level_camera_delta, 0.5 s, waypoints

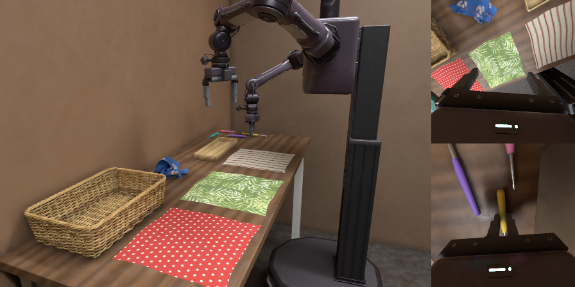R 201 474 1777, 0 100 0, 43 0 90, 14. L 15 177 1133, 0 100 0, 81 0 59, 110. Base. Camera 489, -1 29 96, 100 3 0

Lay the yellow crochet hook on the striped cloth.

R500485500500500500496 L500500500500500500500
